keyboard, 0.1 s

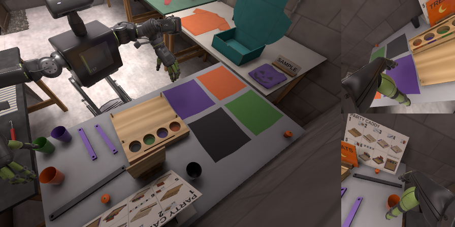R -466 538 159, 30 95 4, 40 -9 -91, 96, tips 15 -12 123, 21 106 124, 4 106 125, -13 107 122, -28 104 102. L -19 556 625, 0 100 0, -73 0 69, 96, tips 15 12 123, 21 -106 124, 4 -106 125, -13 -107 122, -28 -104 102. Base. Camera 725, 1 83 56, 100 -1 0

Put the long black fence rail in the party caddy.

R> d3 f10 s5 i1 q1 l1
